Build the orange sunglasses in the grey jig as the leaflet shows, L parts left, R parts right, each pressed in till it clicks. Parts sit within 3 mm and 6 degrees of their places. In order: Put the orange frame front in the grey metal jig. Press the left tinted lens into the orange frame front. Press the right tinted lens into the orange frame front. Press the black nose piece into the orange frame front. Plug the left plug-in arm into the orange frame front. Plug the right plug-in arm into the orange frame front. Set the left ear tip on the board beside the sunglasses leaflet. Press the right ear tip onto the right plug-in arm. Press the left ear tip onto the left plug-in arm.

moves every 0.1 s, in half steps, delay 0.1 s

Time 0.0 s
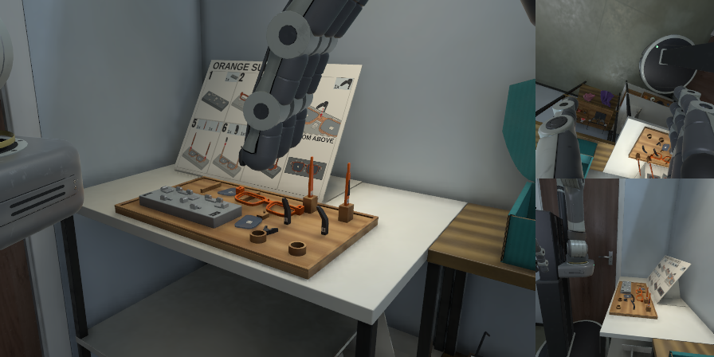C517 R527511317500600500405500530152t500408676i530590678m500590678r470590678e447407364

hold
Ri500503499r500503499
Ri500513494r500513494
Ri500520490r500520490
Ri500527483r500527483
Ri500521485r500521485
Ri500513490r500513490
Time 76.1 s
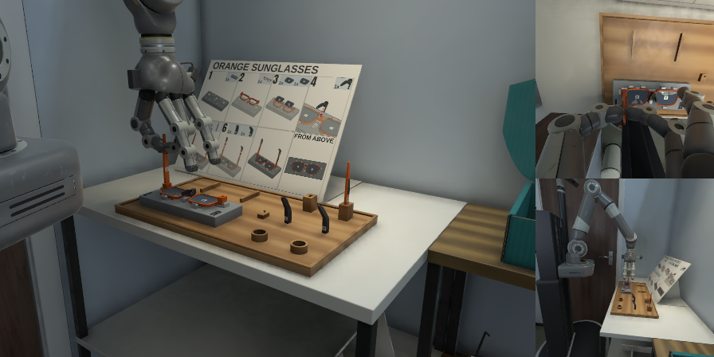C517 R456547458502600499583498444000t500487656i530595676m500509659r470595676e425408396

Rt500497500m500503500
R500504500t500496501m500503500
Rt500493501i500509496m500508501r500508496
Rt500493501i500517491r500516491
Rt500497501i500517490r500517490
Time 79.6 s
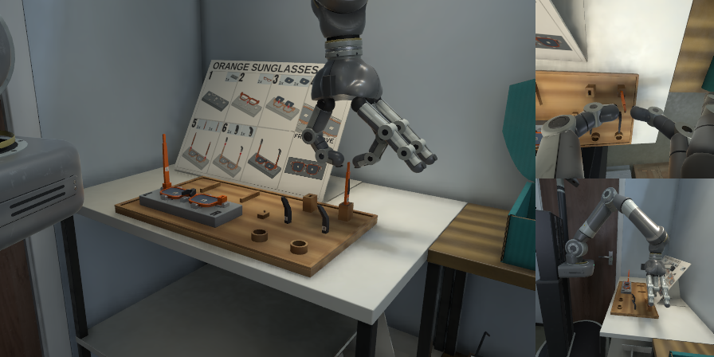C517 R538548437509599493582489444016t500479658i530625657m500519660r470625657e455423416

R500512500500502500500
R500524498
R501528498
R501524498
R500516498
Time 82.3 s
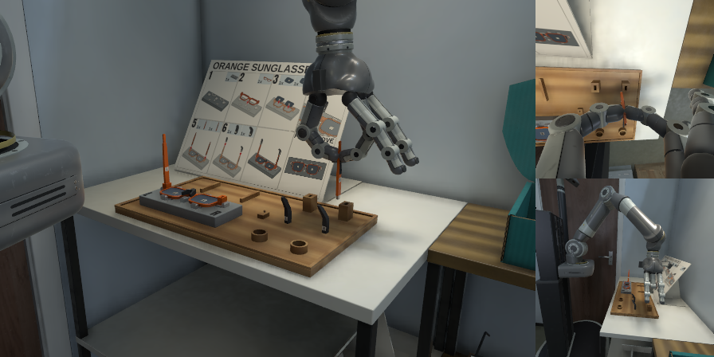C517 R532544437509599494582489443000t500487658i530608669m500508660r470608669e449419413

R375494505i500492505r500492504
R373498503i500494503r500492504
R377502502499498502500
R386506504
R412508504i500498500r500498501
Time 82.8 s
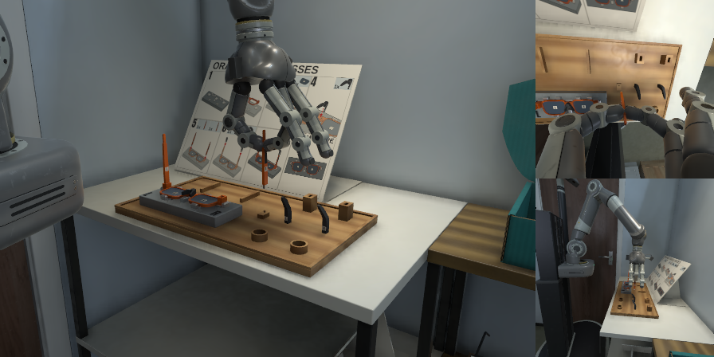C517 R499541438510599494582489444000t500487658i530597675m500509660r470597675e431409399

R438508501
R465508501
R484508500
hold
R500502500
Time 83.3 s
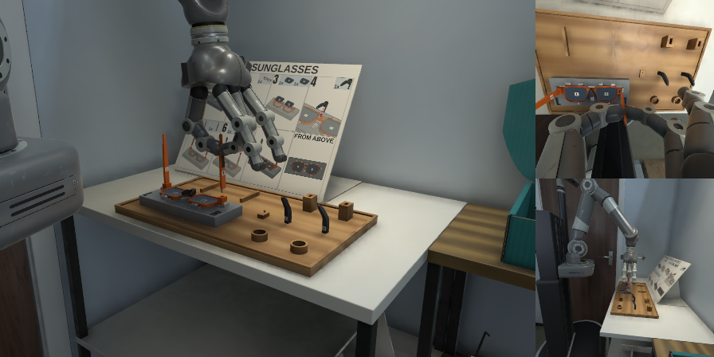C517 R484544438509599494582489444000t500487658i530595676m500509660r470595676e427407393

hold
hold
R500510502
R500518502500498502500
R500518502
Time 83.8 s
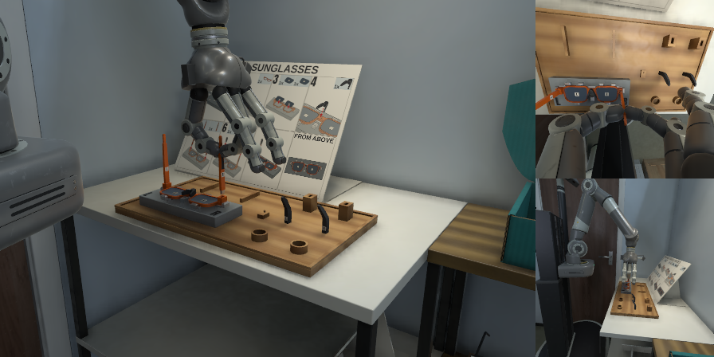C517 R484545438509599494582489444000t500487658i530595676m500509660r470595676e427407394

R500514500500500502500
hold
hold
hold
R498514500
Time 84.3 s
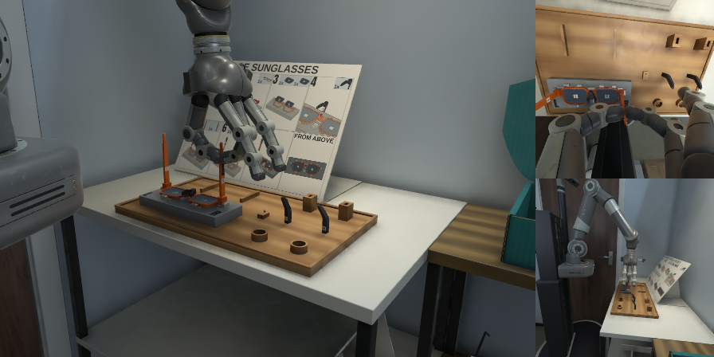C517 R484547439508600494583490445000t500487657i530595676m500509660r470595676e428408397

R500524500
R500532498
R500536498
R498534499
R498526499t500520488i500499501
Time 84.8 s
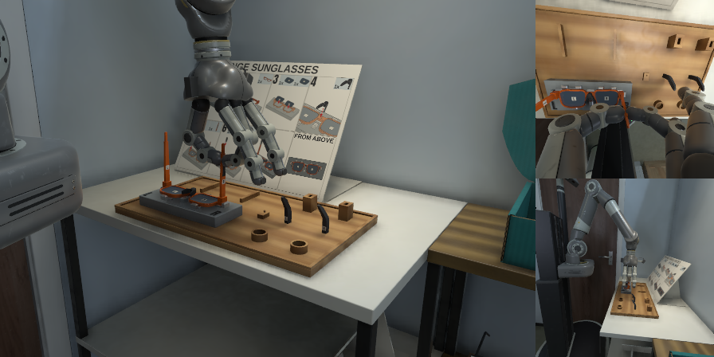C517 R485549439508600494583491445000t500488655i530595676m500511658r470595676e428408399

R498514499
R498502499
R498502499
R500504498
Rt500521485
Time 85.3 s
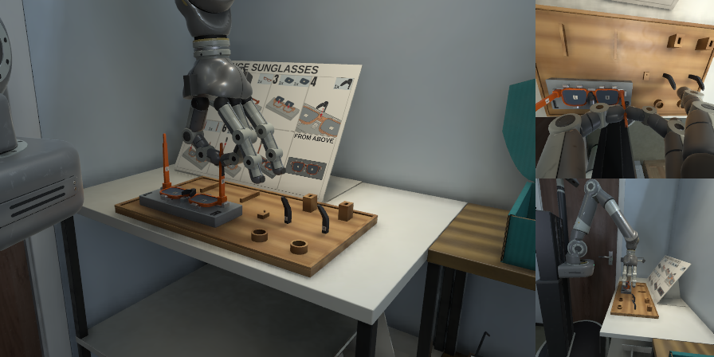C517 R484548439507600494583491445000t500488657i530594676m500510659r470595676e428408397

hold
Rt500516489m500472480
Rt500506497m500489495
Rt500499500m500500501
Rt500498500m500502500
Rt500496500m500503501
Rt500496500m500504500
Rt500492501i500515492m500508500r500514492
Rt500495501i500520489m500506500r500519489
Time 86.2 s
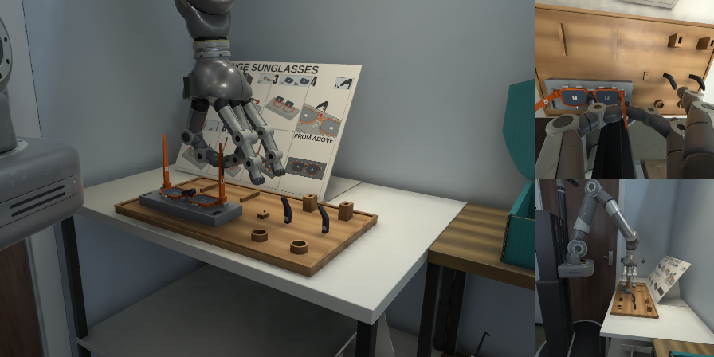C517 R484549439507600494583490445005t500484657i530594676m500513660r470595676e428408398

Ri500523486r500520488
Ri500515489r500516489
R500496500i500510492r500511492
R500478500i500506495r500507494
R500454500
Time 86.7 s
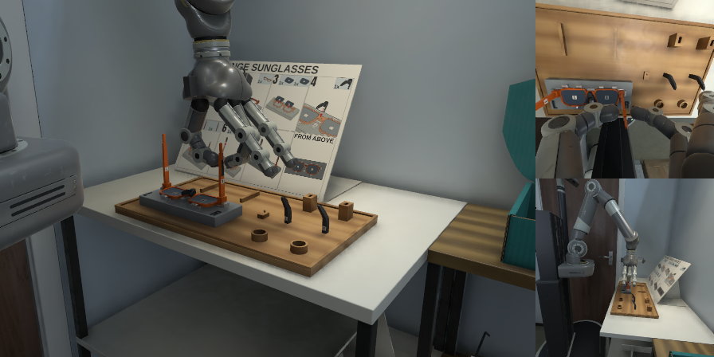C517 R484548439507600494583490445016t500479658i530621660m500519660r470621660e428408398

R500420500
R502392500
R516380496
R537388491
R572426484
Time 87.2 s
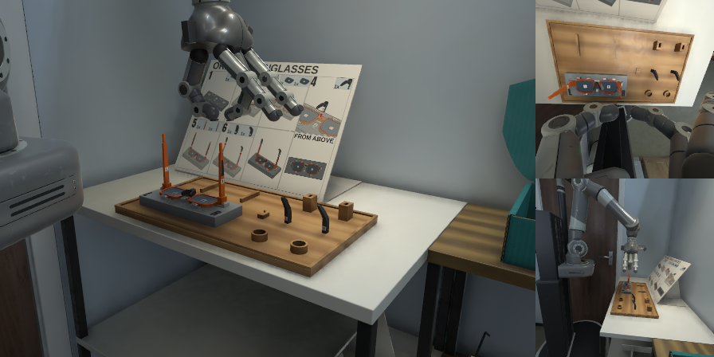C517 R485525438508600495583490445016t500479658i530624657m500519660r470624657e427404378

R600474479500502502500
R596536480
R576584483
R551612489
R533624492
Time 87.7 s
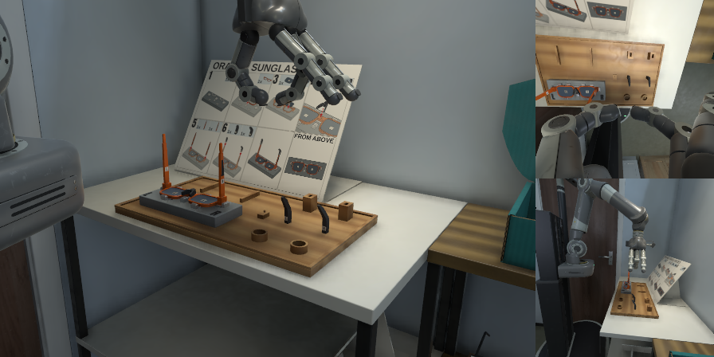C517 R507524433506600495582492444016t500479658i530624657m500519660r470624657e431406390

R519626493502502500500
R511620495
R505596497
R500570498
R498542499
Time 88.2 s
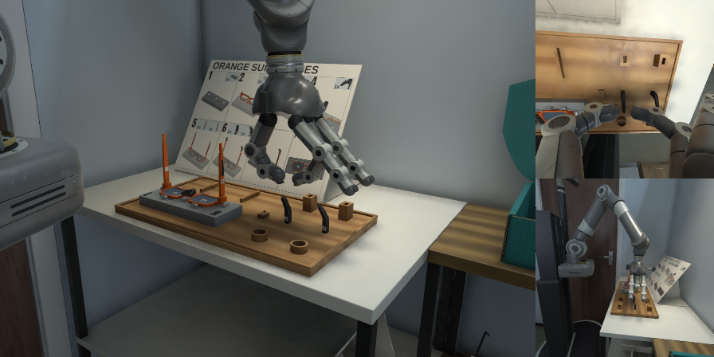C517 R513556432505600494582493443016t500479658i530624657m500519660r470624657e443417413

R498524500
hold
hold
R500500500
hold
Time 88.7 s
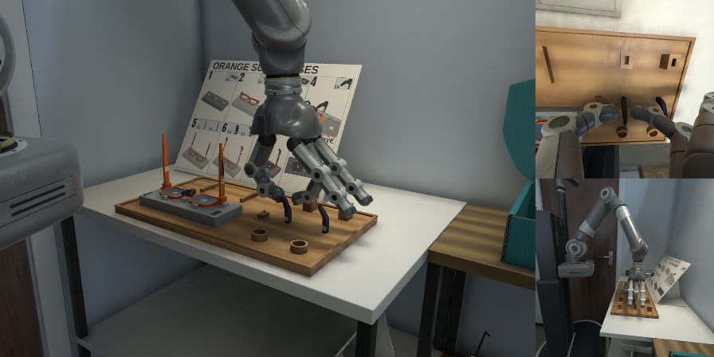C517 R512562432506600495582492443016t500479658i530624657m500519660r470624657e446420416

R500502500498500500500
R500502502493506506500
R501504504486514512500
R503510503481520515500
R504514501479520516500
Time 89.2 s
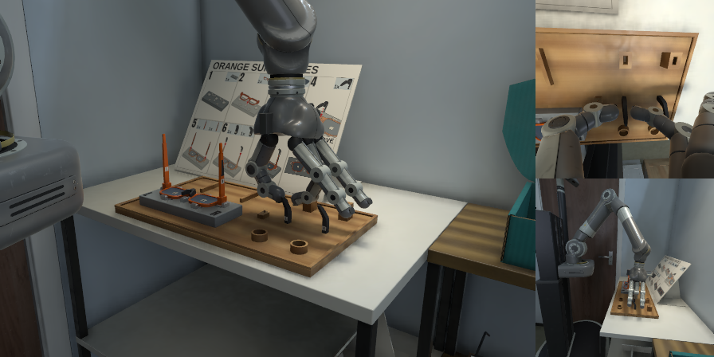C517 R512563432501599490579493439016t500479658i530624657m500519660r470624657e446422420

R502522500486514510500
R499526496495506503500
R499520494
R499514496
hold
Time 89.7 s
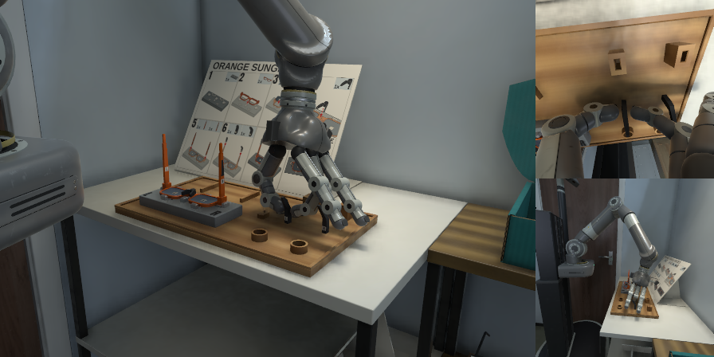C517 R512568431492598480573492432016t500479658i530624657m500519660r470624657e450430428

hold
hold
hold
Rt500504500m500496500
Rt500505500m500495500
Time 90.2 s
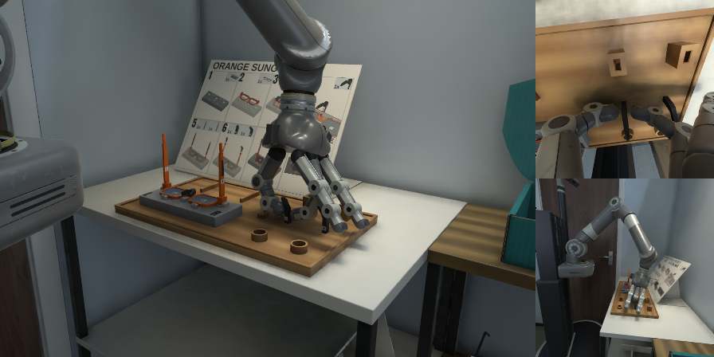C517 R512569431492598480573492432016t500479658i530624657m500519660r470624657e451431428

Rt500505500m500495500
Rt500504500m500495500
Rt500504500m500495500
Rt500499500m500498500
Rt500507495i500498501m500487492r500497503
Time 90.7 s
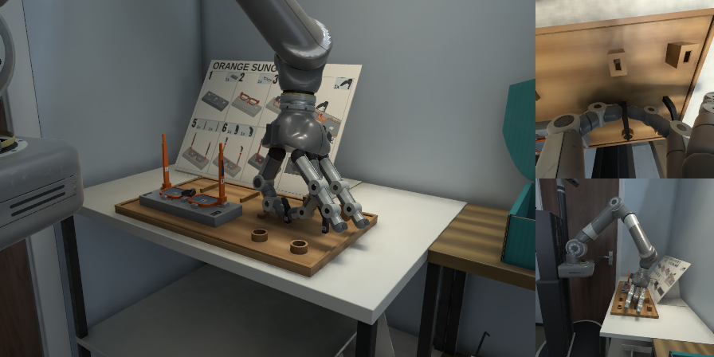C517 R512569431492598480573492432004t500485658i530624657m500512661r470624657e451431428

Rt500515489i500495504m500475481r500493506
R500498500t500521484i500493506m500467472r500493506
R500480500t500520486i500492506m500468475r500492506
R500456500t500522485i500492506m500467474r500492506
R496426501i500492506r500492506
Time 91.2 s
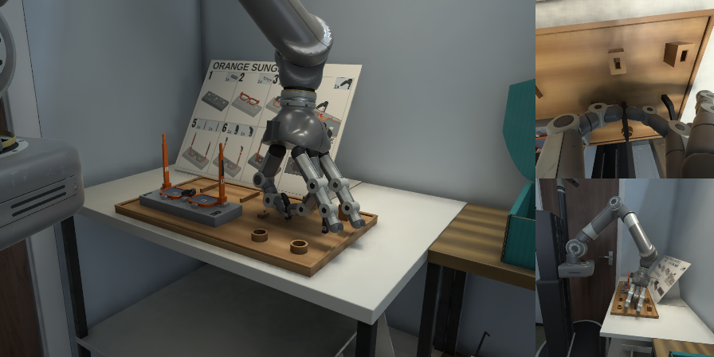C517 R512566431492598480573492432001t500486657i530615665m500510659r470616665e450430428

R489404505i500492505r500492505
R472394513498498500500i500492505r500492505
R454396520499496502500i500492505r500493504
R432410532499494502500i500492504r500493504
R415430538499494502500
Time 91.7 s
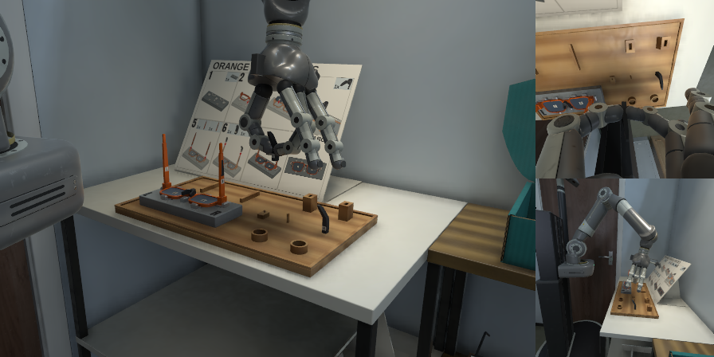C517 R505540435493598481574492434001t500486657i530604672m500510659r470604672e438417415

R400460544498492500500
R391484548496490501500i500495502r500497501
R387496551497490503500
R389500551499492502500r500497501
R394504545499492502500r500496501
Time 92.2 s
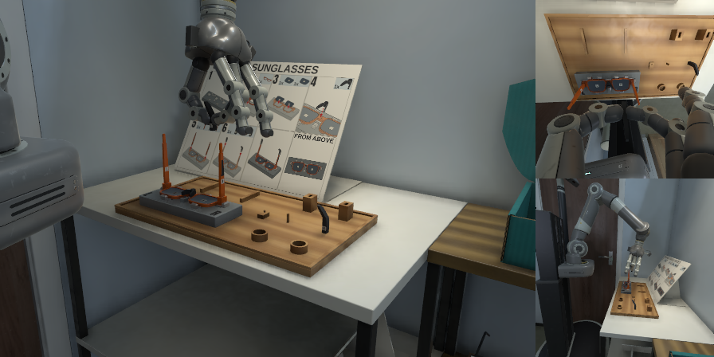C517 R480532446495598479579491439001t500486657i530596676m500510659r470598675e425410403

R404506543500492502500
R426508533500494502500
R450508523
R472508513500498502500
R487508505
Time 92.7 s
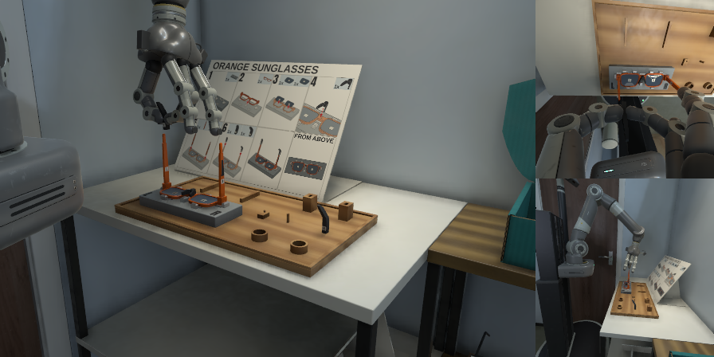C517 R456534457496598478583491444001t500486657i530595676m500510659r470594676e419409402

hold
R500500500500500502500
hold
hold
R500500498511502501500
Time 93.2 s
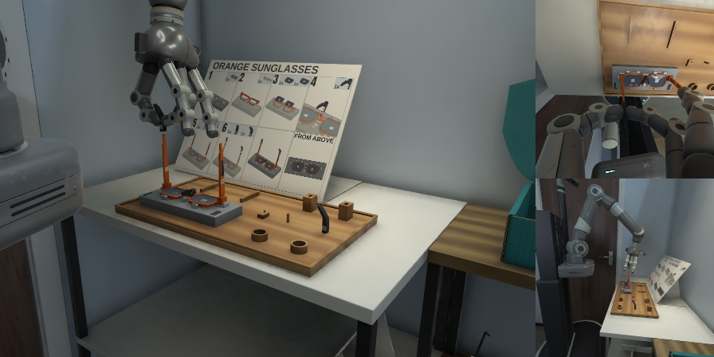C517 R455535457495598479583492445001t500486657i530595676m500510659r470594676e419410403

R501500498521502503500
R503500497526504506500
R501500498526504506500
R501500498526504504500
R501500498526502504500
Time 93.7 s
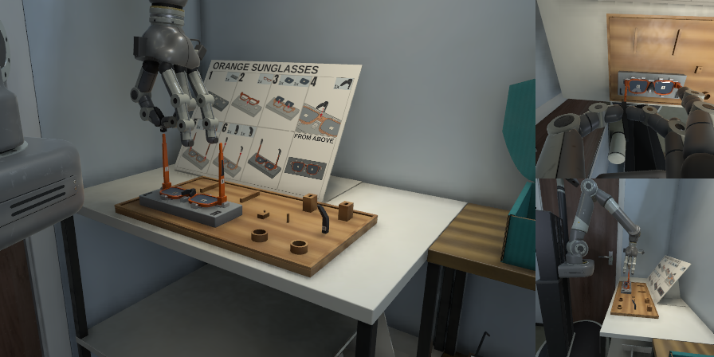C517 R455535457491600496582505443001t500486657i530595676m500510659r470594676e422406392

R502506500
R500512500504502501500
R499514502
R500512498
hold
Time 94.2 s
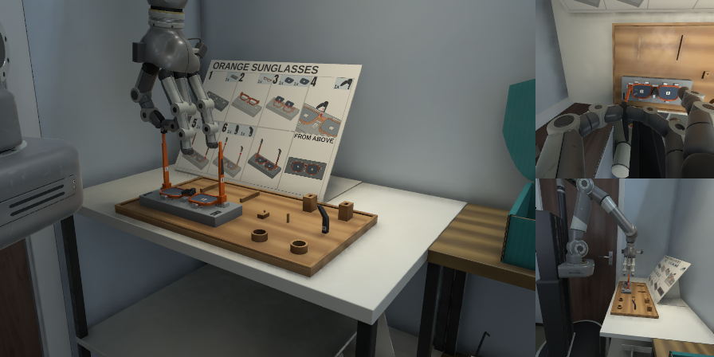C517 R455536458489599508581514442001t500486657i530595676m500510659r470594676e423405387

hold
R500506498
R500498498
R500496500
R498494500
hold
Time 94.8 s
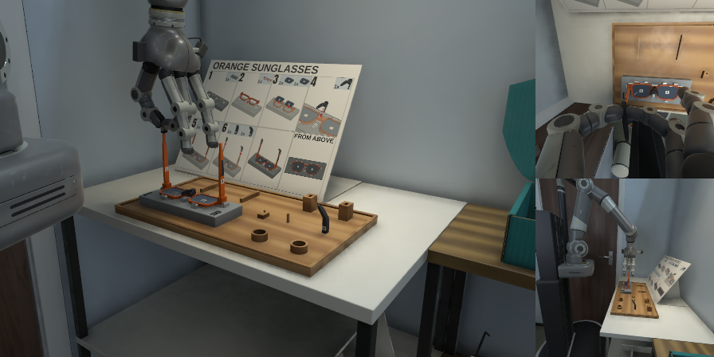C517 R455536457489599508581513442001t500486657i530595676m500510659r470594676e423405386

R500496500
hold
hold
R500502500503500489500
R500502502507502478500
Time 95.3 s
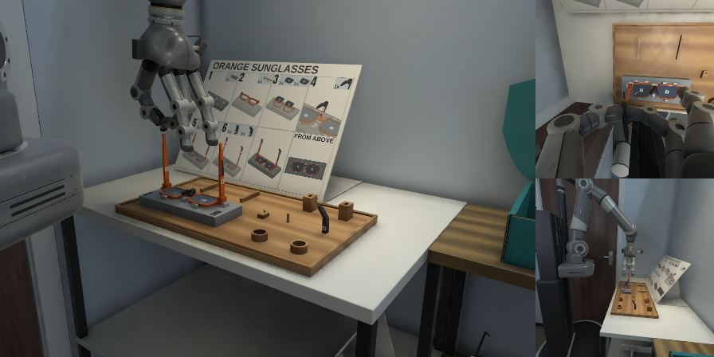C517 R455535457489599508581513442001t500486657i530595676m500510659r470594676e423405385

R499500502510504473500
R499500502508504475500
R499506502504502484500
R500512502
R500512502
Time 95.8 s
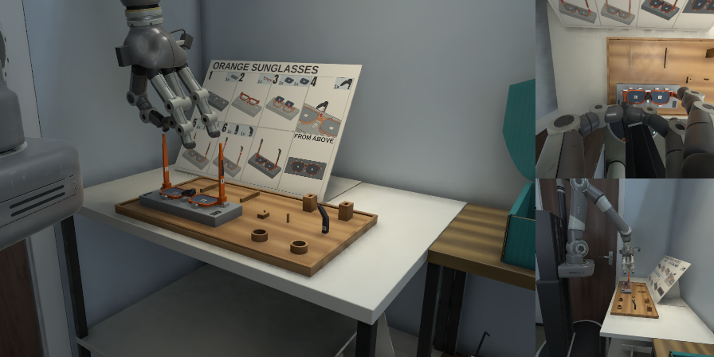C517 R456536458509599514581501441001t500486657i530595676m500510659r470594676e424404378

R500508500
R500504498502500500500
hold
hold
R500508500
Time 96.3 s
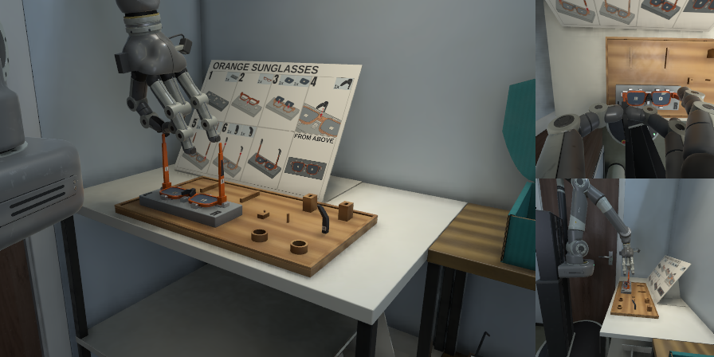C517 R456538458510598515581501441001t500486657i530595676m500510659r470594676e423404379

R500516500
R500520500
R502520500
R502518500
R500516500
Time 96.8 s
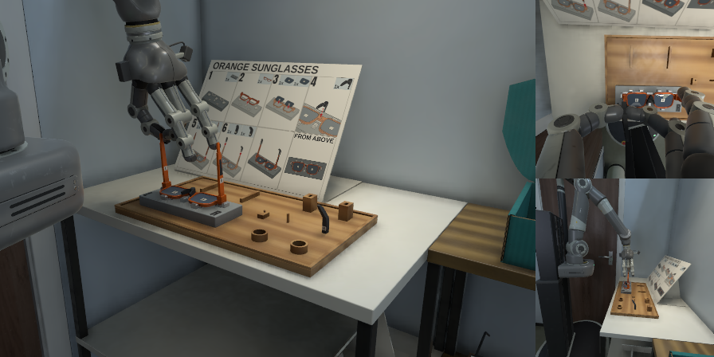C517 R456542458510598515581501441001t500486657i530595676m500510659r470594676e422404383

R500512498
hold
R500490500
R500484500
R500488500
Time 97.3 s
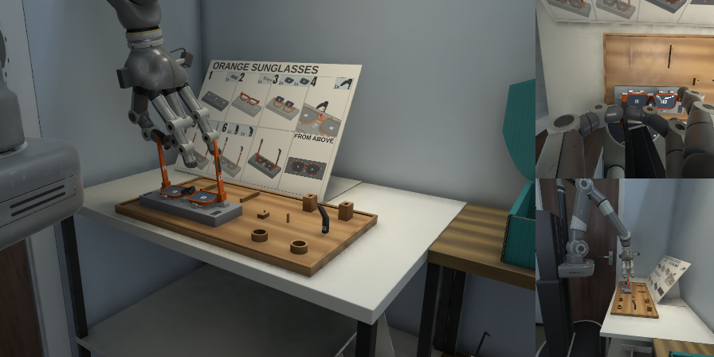C517 R456543458510598515581501441001t500486657i530595676m500510659r470594676e422405384

hold
hold
Rt500517489m500473482
Rt500506497m500490495
Rt500499500m500500501
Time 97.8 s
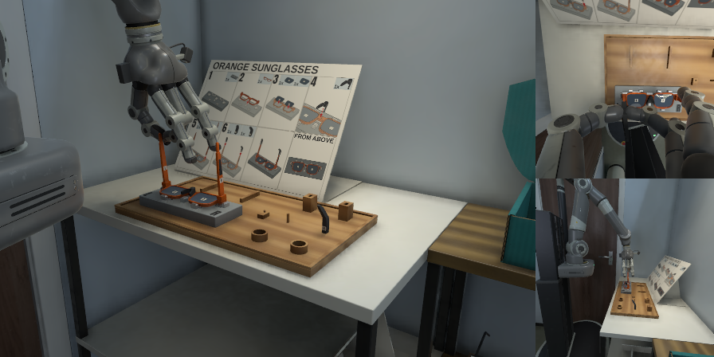C517 R456542458510598515581501441001t500486657i530595676m500510659r470594676e422404383

Rt500498500m500502500
Rt500497499m500503499
R500500500t500496499m500503499
Rt500492501i500514493m500509500r500514493
Rt500494501i500520489m500507500r500517491
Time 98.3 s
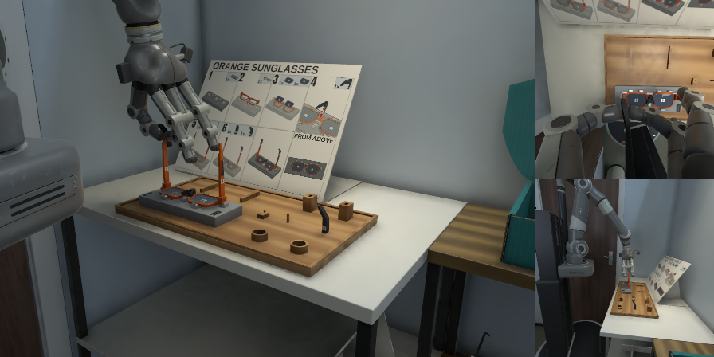C517 R456542458510598515581501441009t500482657i530595676m500514659r470594676e422404383

Rt500497501i500520488r500520488
Ri500515489m500501500r500514490
R500496500i500510492r500511492
R500478500i500507494r500507495
R504454499r500505496
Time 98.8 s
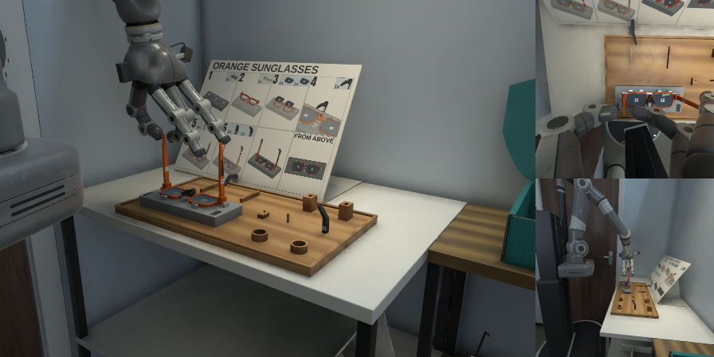C517 R456541458510598515581501441020t500477658i530621660m500520660r470620661e422404383

R526430487498500500500r500504497
R553418474494500501500
R580426459492500502500i500501499
R599446450490500501500
R610466445490500501500
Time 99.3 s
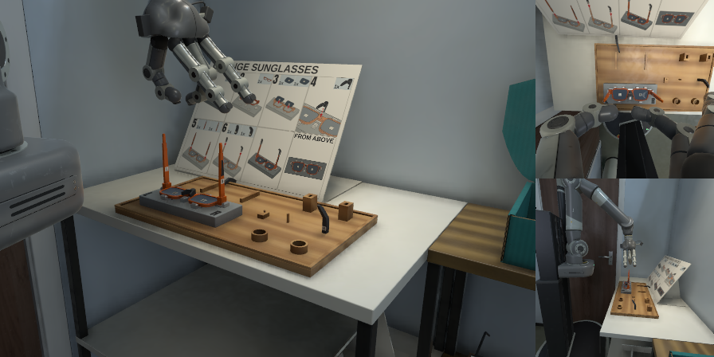C517 R469522451509599512581500441020t500477658i530624657m500520660r470625657e427403367

R616482444490498501500
R617492441490498501500
R617498441488500501500
R617502441488500501500
R616510444490500501500e514516604
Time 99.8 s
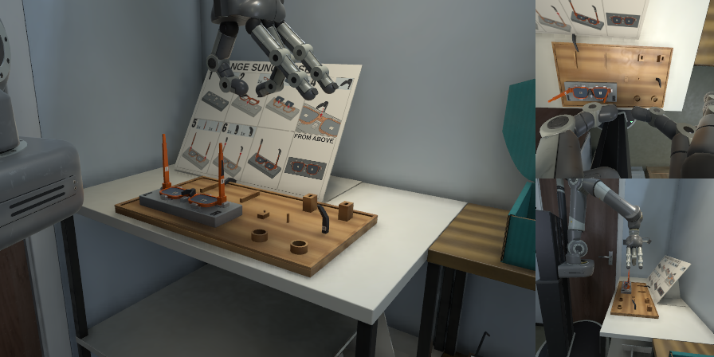C517 R500519435507600503582496442020t500477658i530624657m500520660r470625657e428404376

R608534446491500498500e527528613
R595562453491498498500
R573590463
R549610475498500499500
R523620486
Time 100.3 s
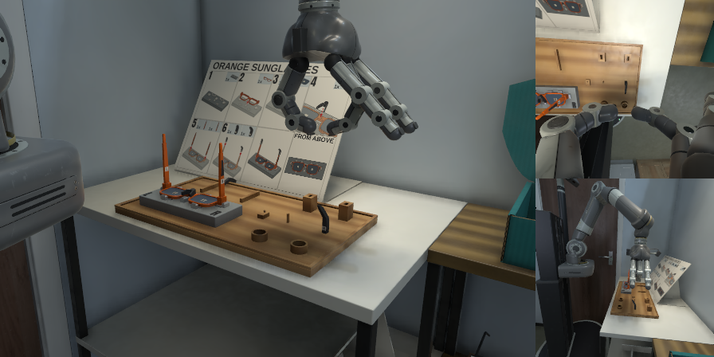C517 R526535423505600496582493444020t500477658i530625657m500520660r470625657e438412405

R505618497499500496500
R498598500
R496570501
R496542501
R496522501
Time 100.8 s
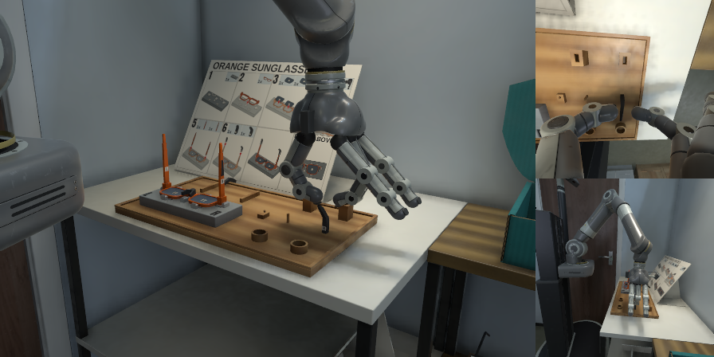C517 R528560422506600495582492444020t500477658i530625657m500520660r470625657e451424419

R497510503
hold
hold
hold
R500516498
R500532498502502501500
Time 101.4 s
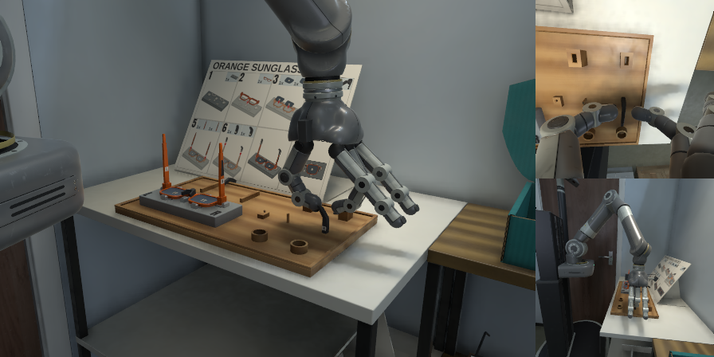C517 R527562422507600495582492444020t500477658i530625657m500520660r470625657e452425419

R501532498
R501520498500500500500
hold
hold
R500500500
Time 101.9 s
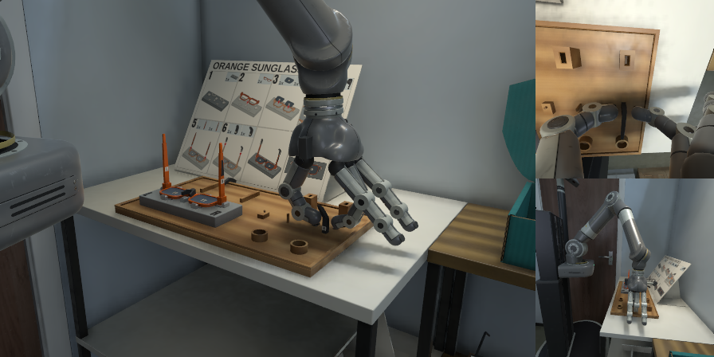C517 R527568422506600496582492443020t500477658i530625657m500520660r470625657e456427421

hold
Rt500504500m500496500
Rt500505500
Rm500496500
Rt500504500m500496500
Rt500503500m500496500
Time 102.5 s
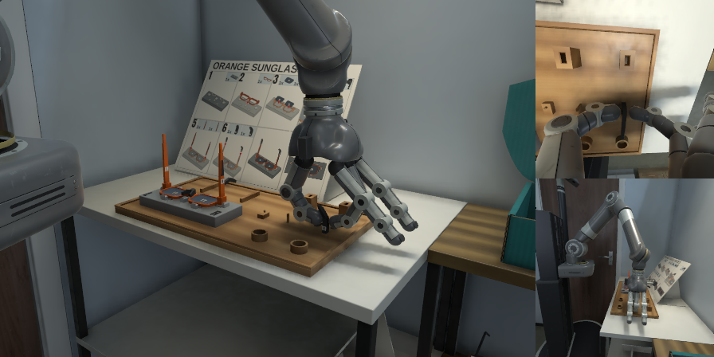C517 R527568422506600496582492443011t500482658i530625657m500516660r470625657e456427421

Rt500503500m500496501
Rt500504500m500496501
Rt500504500m500495500
Rt500503497i500499501m500493496r500499501
Rt500511492i500494505m500480486r500496503
Rt500519486i500493506m500469475r500492506
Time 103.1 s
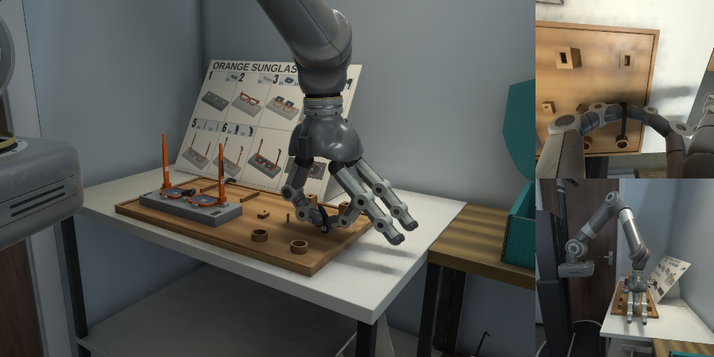C517 R527568422506600496582492443003t500485658i530624657m500512661r470625657e456427421

Rt500521485i500492506m500468474r500493506
R500496500t500522485i500492506m500467474r500492506
R500480500i500492506r500492506
R498460500i500492505r500492506
R481434507i500492505m500466473r500492505
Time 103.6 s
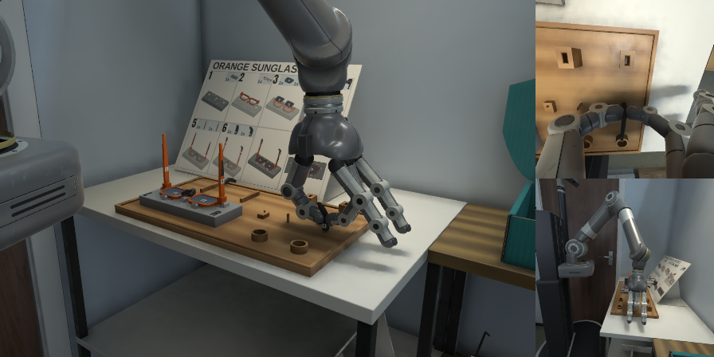C517 R527567422506600496582492443001t500486657i530613666m500511659r470613666e455426420

R459418517i500492505r500492505
R433418527i500492505
R412430535498498500500i500492504r500494503
R401442540i500493503e425454432
R399450540i500495502r500496502e442458420
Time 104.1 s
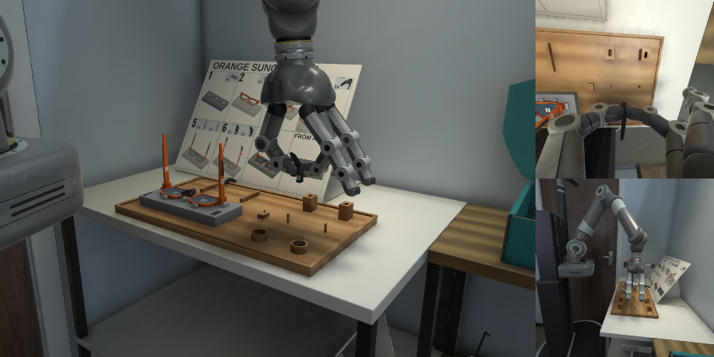C517 R514547427507600496582492444001t500486657i530600674m500511659r470603673e436414410

R400456538i500497502r500496502e454466423
R404462537499498502500
R423472530
R445482520i500499500r500497501
R469490514
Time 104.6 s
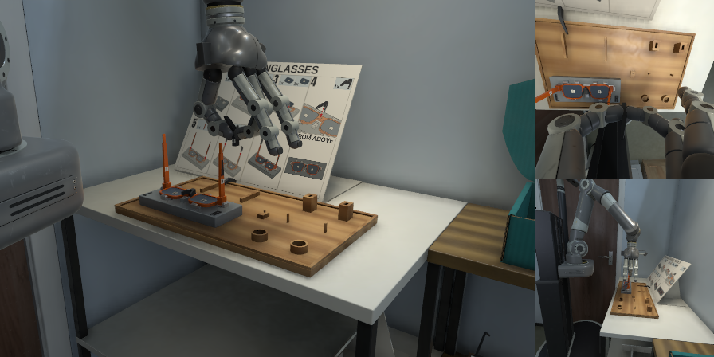C517 R489536436508600496583491445001t500486657i530595676m500511659r470597675e425406389

R482494509
R490496502
hold
hold
hold
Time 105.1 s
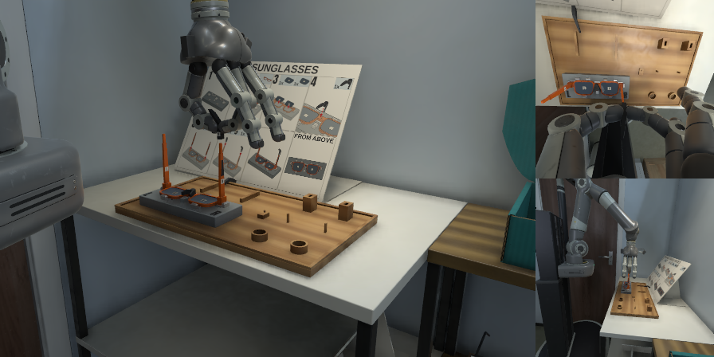C517 R484534438507600495583492445001t500486657i530595676m500511659r470595676e425405385

R500508502501500504500
R500516502504500507500
R502516501
R502510500
hold
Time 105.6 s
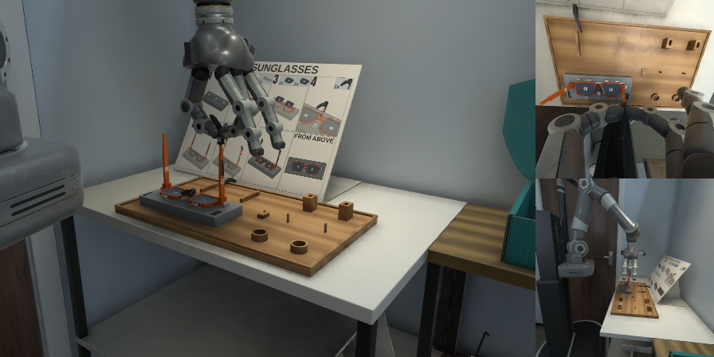C517 R484537439503600497583495444001t500486657i530595676m500511659r470595676e425406389

R498502500
hold
hold
R500510500
R500518500
R500522500
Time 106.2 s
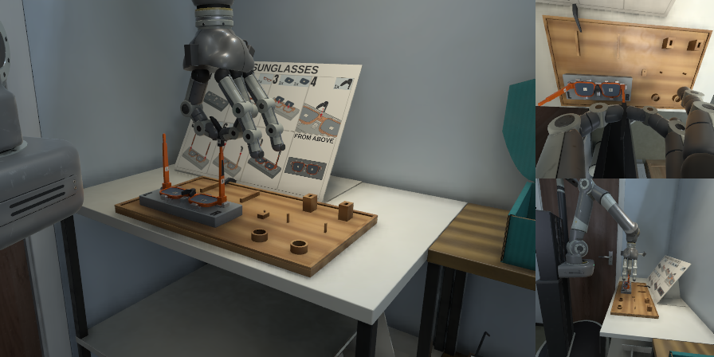C517 R484537439504600497583495444001t500487657i530595676m500511659r470595676e425406390

R500522500
R500526498
R500524500
R498522499
hold
